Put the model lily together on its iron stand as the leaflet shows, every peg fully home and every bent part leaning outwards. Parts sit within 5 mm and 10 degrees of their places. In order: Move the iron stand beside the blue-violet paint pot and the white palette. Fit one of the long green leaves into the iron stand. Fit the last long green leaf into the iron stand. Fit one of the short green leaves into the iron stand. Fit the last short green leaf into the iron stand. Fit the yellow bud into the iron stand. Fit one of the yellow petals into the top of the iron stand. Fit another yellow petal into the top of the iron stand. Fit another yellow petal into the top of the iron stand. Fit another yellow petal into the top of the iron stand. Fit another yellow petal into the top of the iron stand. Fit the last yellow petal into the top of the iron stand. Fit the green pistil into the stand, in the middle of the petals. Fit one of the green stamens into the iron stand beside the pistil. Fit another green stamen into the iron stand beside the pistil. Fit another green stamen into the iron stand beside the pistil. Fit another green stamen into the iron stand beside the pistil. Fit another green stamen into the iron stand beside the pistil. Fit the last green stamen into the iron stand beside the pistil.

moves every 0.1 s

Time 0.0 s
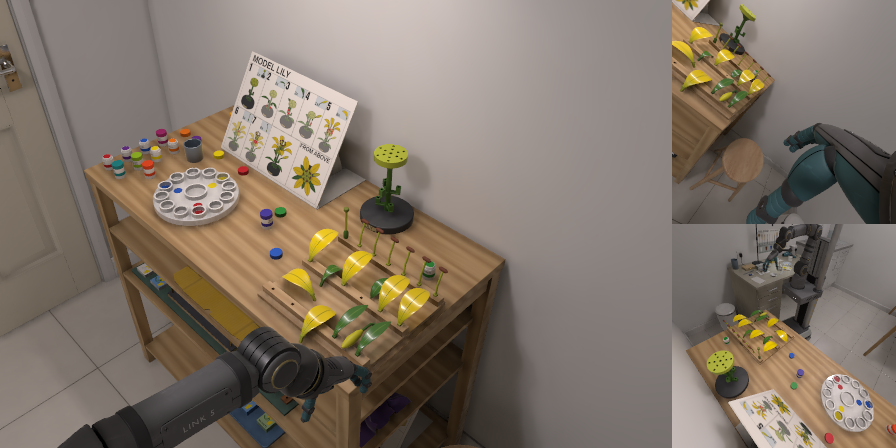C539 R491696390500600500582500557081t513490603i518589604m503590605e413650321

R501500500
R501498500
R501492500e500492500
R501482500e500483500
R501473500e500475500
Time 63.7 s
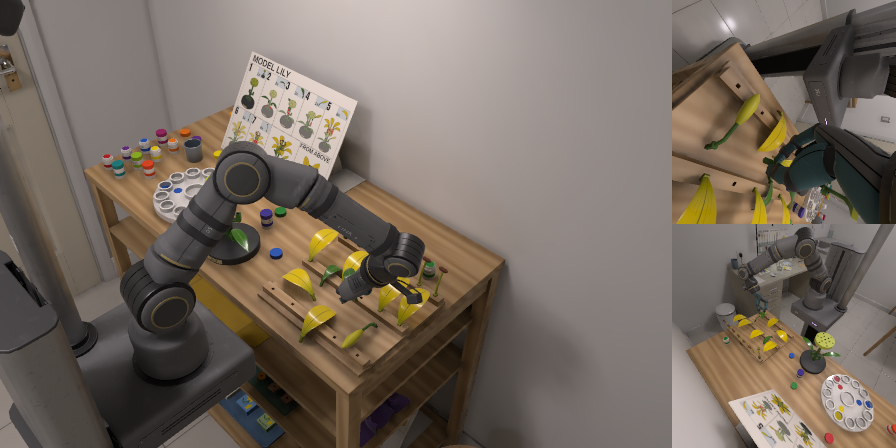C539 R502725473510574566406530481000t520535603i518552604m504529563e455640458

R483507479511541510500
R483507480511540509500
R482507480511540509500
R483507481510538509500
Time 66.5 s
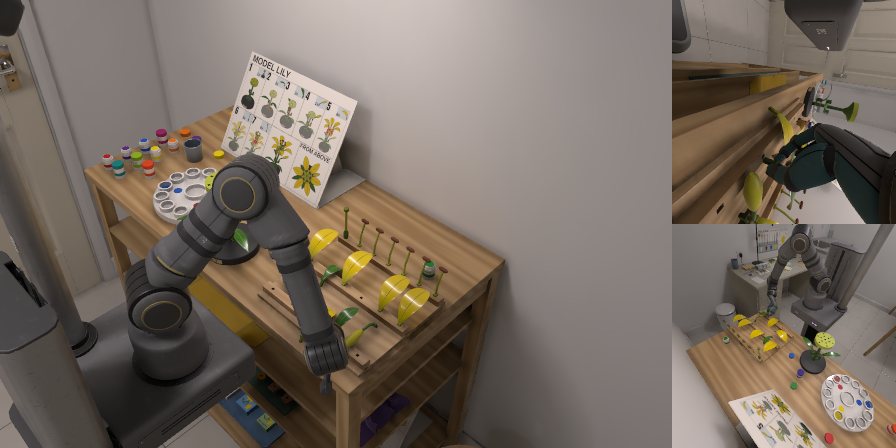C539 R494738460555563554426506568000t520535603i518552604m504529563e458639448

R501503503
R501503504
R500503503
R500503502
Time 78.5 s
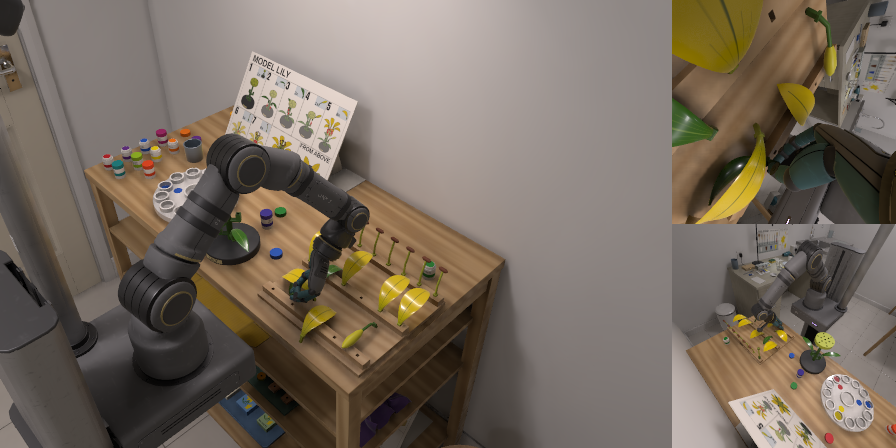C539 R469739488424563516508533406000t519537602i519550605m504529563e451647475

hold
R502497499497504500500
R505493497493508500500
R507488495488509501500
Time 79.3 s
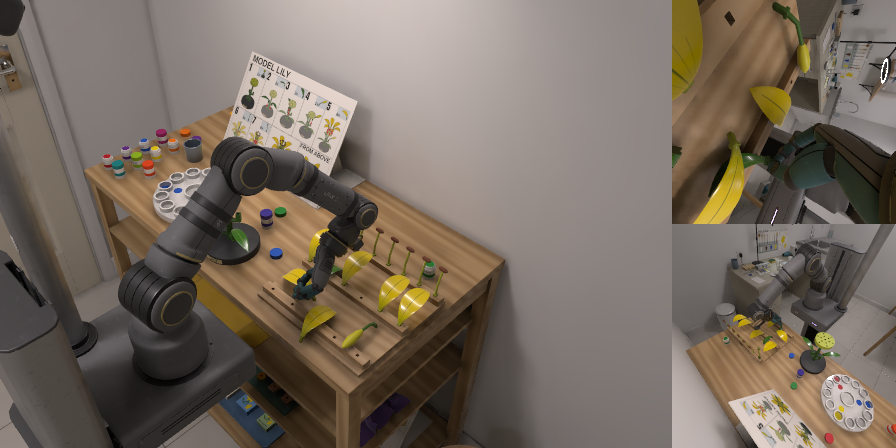C539 R471734484422562508502515401000t520538602i519551605m504529563e452649477

R495483483492489504500
R498483486495491502500
R500483490
R501487494
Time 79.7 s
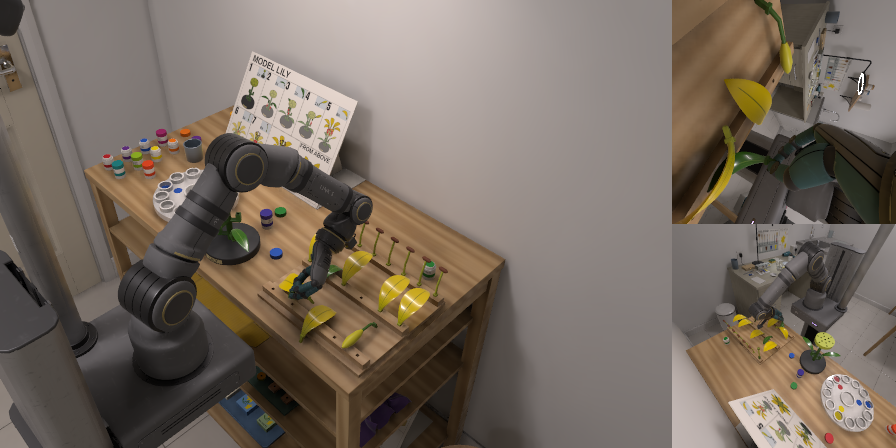C539 R470728479420560496511508401000t520538602i519551605m504529563e450647476

hold
hold
hold
hold
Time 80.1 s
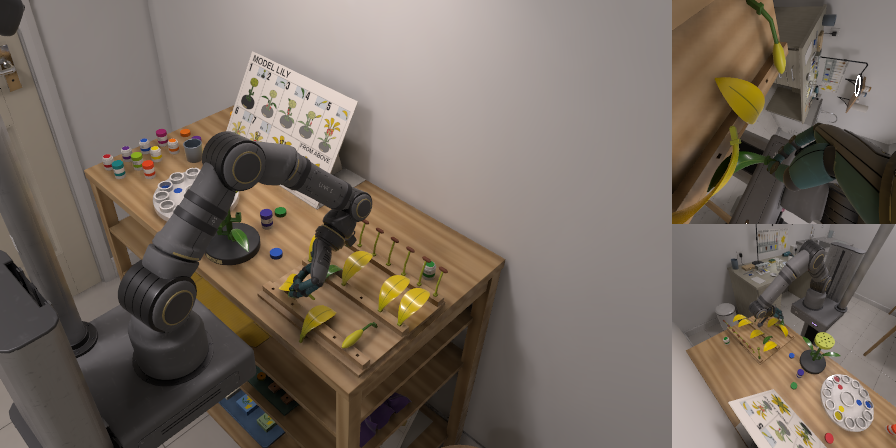C539 R470727479420560494512507401000t520538602i519551605m504529563e449646476

R501501501498504500500
R501501503497508500500
R502502504495512500500
R502502505495513500500
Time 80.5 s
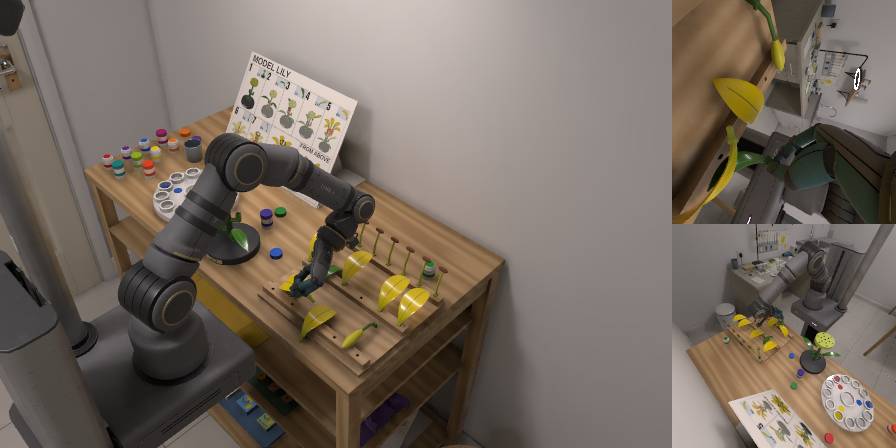C539 R470727479420560498506505400000t520538602i519551605m504529563e450647476

R502502505495514500500
R501502505495514501500
R501502505495514501500
R501502505495514501500
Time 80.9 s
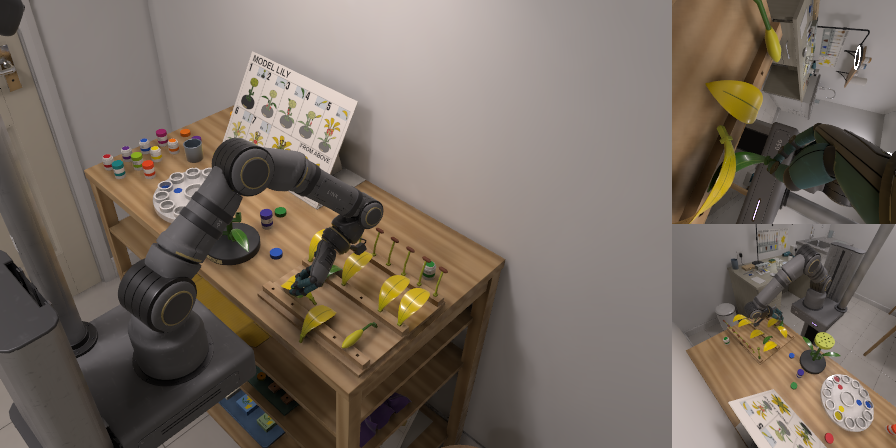C539 R470728481420560507491499400000t520538602i519551605m504529563e453650477

R501501505495514500500
R501502504495514500500
R501502504495514500500
R501502505495514500500
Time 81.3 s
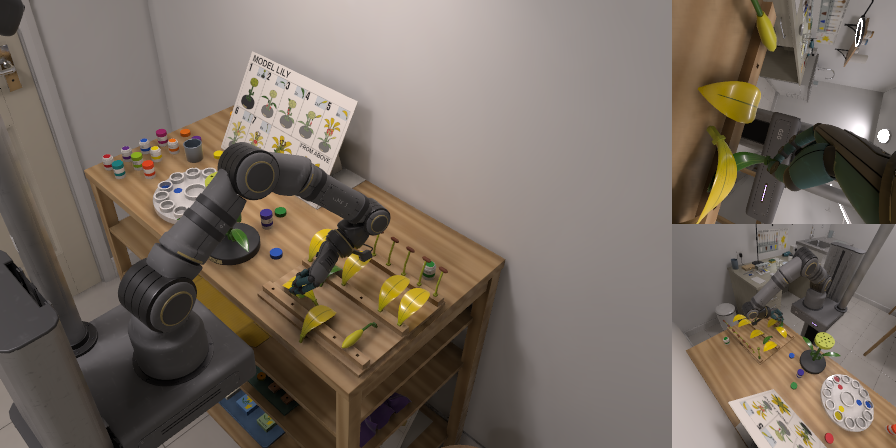C539 R471728483422560515476493403000t520538602i519551605m504529563e455652477

R501502505494514500500
R501501505494513500500
R500501503496510500500
R500500502
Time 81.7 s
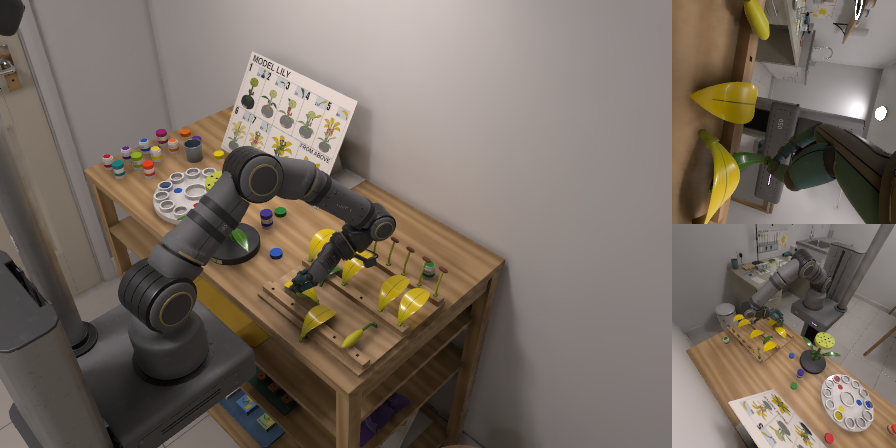C539 R471729485424561522463488408000t520538602i519551605m504529563e456654477

hold
hold
hold
R500502499500500501500
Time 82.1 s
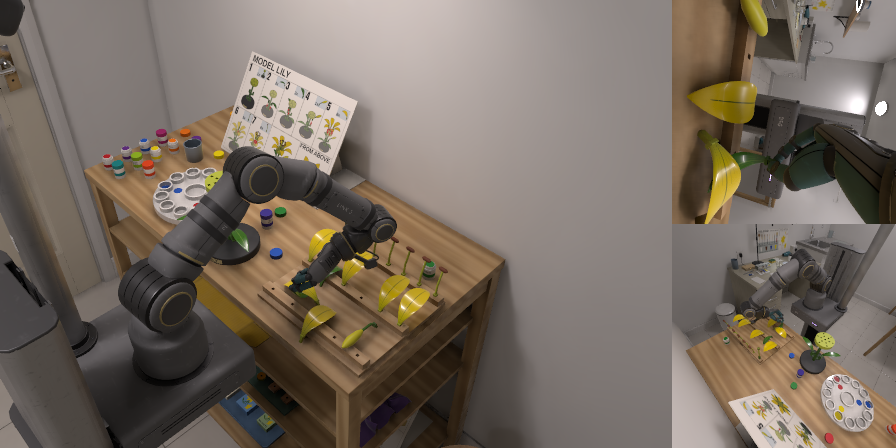C539 R471729485425561524461487409000t520538602i519551605m504529563e457654477

R500503498499499501500
R499505497
R498505496499498502500
R493503493500497502500
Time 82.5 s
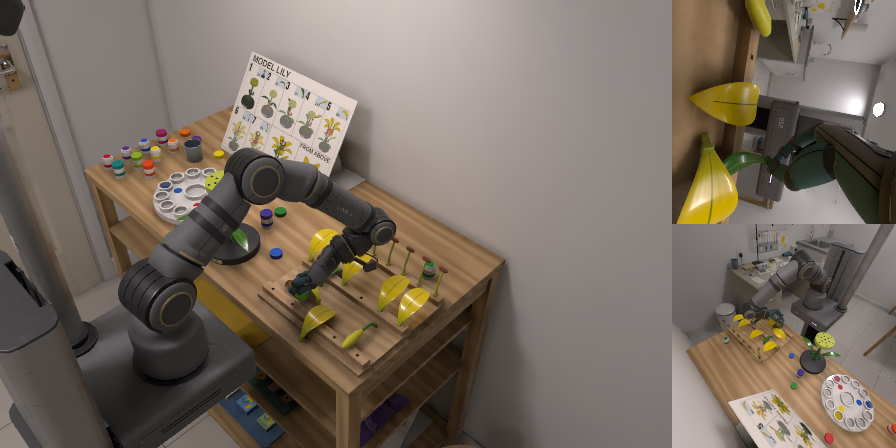C539 R470730484423560522462486408000t520538602i519551605m504529563e457655477

R489500490501497502500
R485498486501497501500
R485497483
R487495482
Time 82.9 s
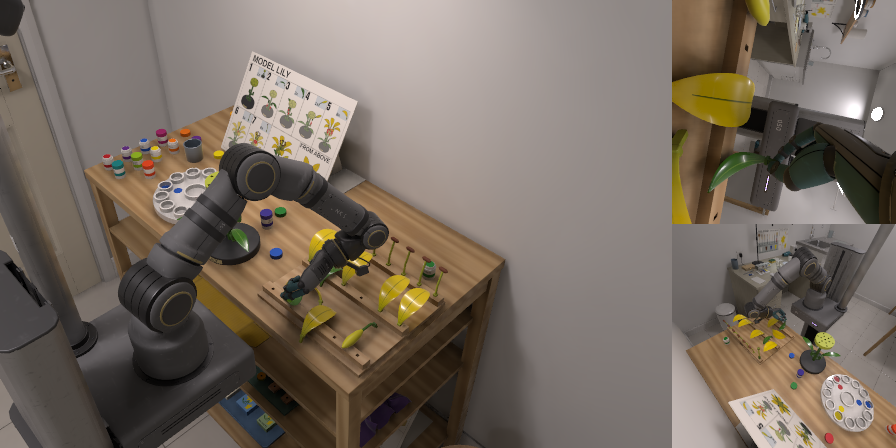C539 R466730480422559521465486407000t520538602i519551605m504529563e455652477

R489492482
R492488483
R495484484
R498481485
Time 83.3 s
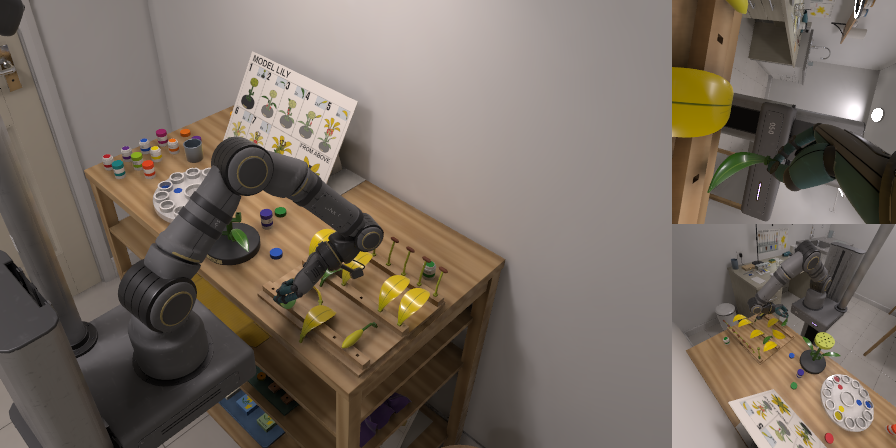C539 R463726475422559521465486407000t520538602i519551605m504529563e453647474

R499481486
R500486490
R500492494
hold
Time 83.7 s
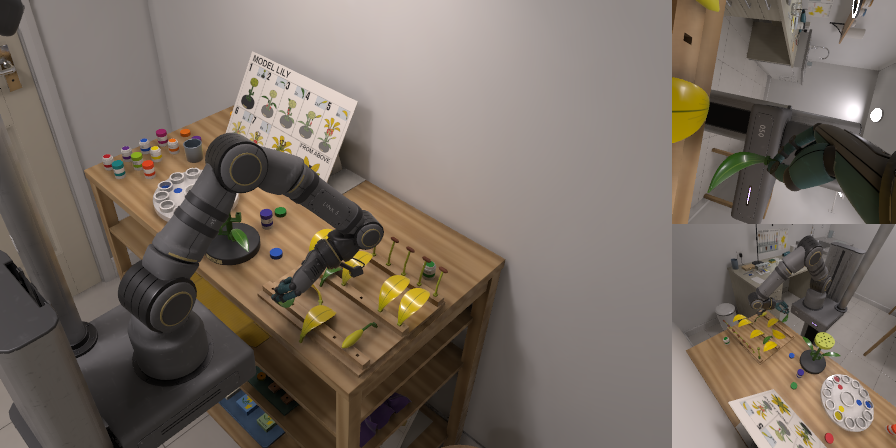C539 R463722472422559521465486407000t520538602i519551605m504529563e451644472

hold
hold
R500491500501499499500
R501482502502497499500
R502474506506493497500
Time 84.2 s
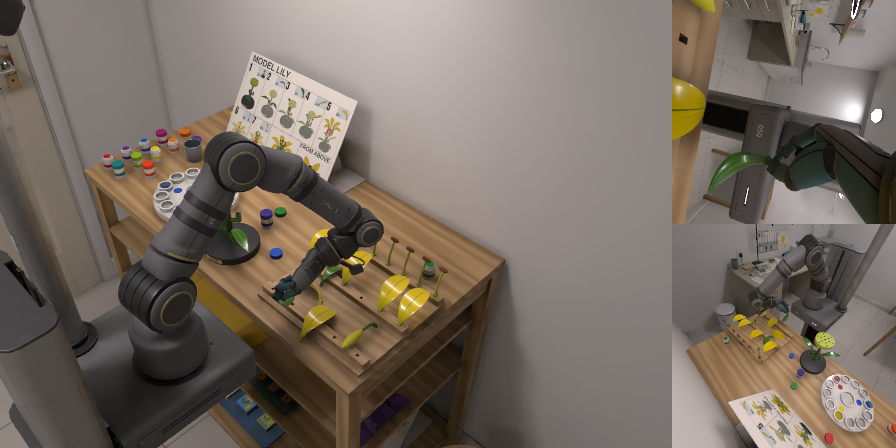C539 R463720472422560520466487407000t520538602i519551605m504529563e450642471

R503473511509488495500
R505477518513482492500
R506483523516478489500
R508490528519475488500
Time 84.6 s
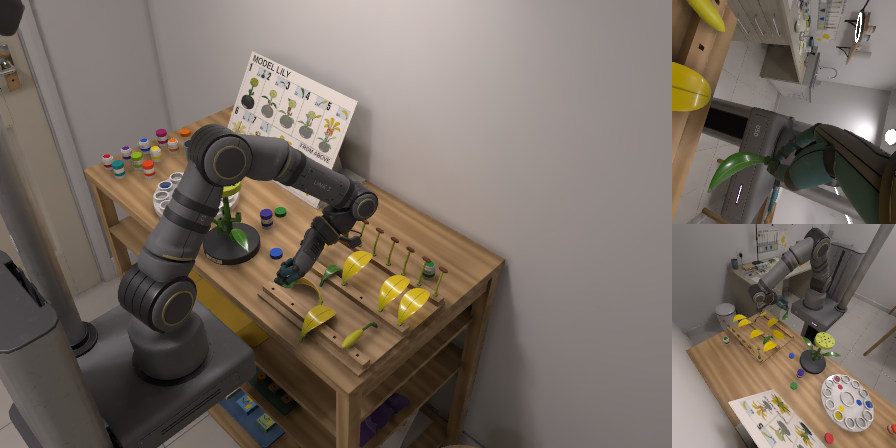C539 R464713476424563515481501402000t520538602i519551605m504529563e444637468

R509495532520474487500
R510500536521473486500
R511503540522474485500
R512506543522474485500
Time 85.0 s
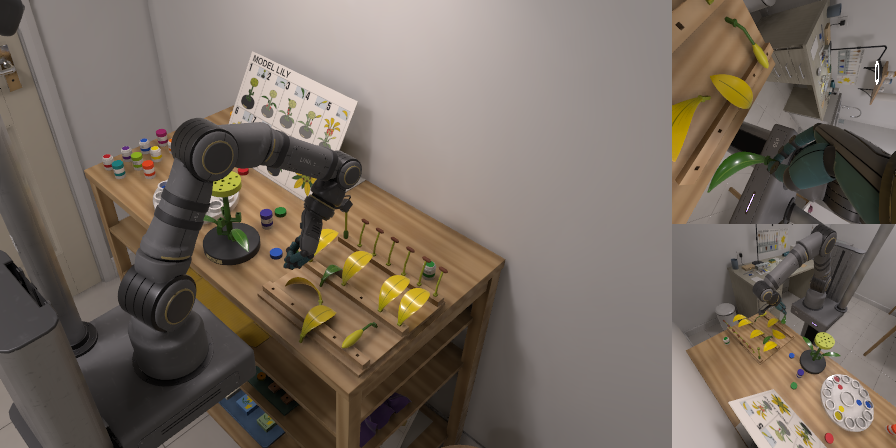C539 R468713487431572509511523403000t520538602i519551605m504529563e439634467

R512508546522475484500
R512509549522476484500
R512510552522477484500
R512510554522477484500
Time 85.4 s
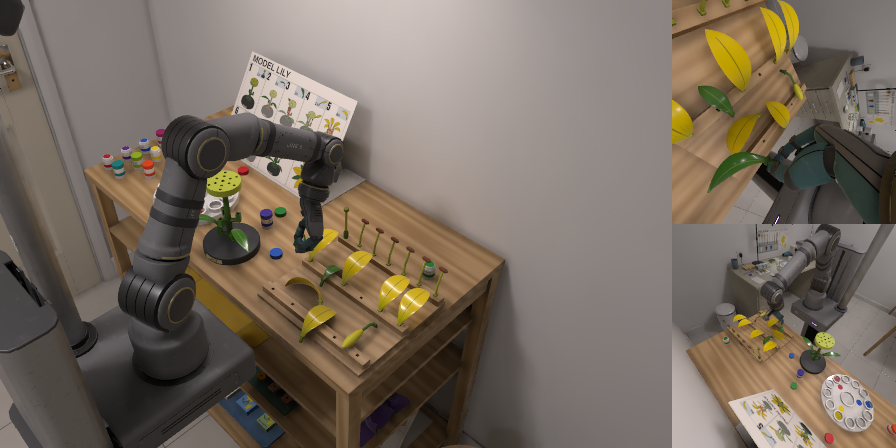C539 R472716502442581510541539417000t520538602i519551605m504529563e436633467

R511510556523478484500
R509509558523478484500
R508508559523479484500
R506507560523480484500
